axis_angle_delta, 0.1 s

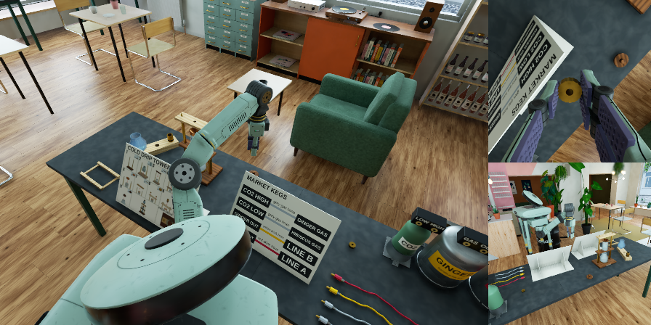R 777 45 377, -1 0 -100, 92 39 0, 25. Base. Camera -1 -157 1073, 69 21 -69, 34 -94 5

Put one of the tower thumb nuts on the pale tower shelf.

position: 0.0 0.0 0.1; rotation: 0.85 -0.52 -0.12 0.1; gripper: 0.0
base: 4.2 3.8 2.5
